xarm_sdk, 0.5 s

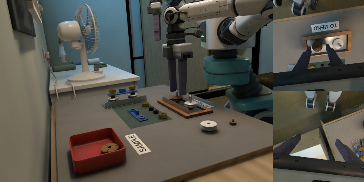R 372 8 253, 0 0 -100, 0 100 0, 128. L 285 396 70, 0 0 -100, -50 87 0, 54. Base. Camera 294 1189 273, 17 -95 -24, -98 -16 -8
right.set_servo_cartesian([372.5, 7.7, 253.3, 180.0, 0.1, -180.0])
right.set_gripper_position(850)
left.set_servo_cartesian([285.1, 395.6, 69.7, 179.8, -0.1, -149.9])
left.set_gripper_position(357)
base.move(0.0, 0.0, 0.0)

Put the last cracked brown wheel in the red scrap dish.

right.set_servo_cartesian([372.3, 8.0, 253.3, 179.9, 0.0, -180.0])
left.set_servo_cartesian([288.0, 390.8, 42.8, 180.2, 0.1, -149.9])
left.set_gripper_position(91)
base.move(-0.1, 0.0, 0.0)
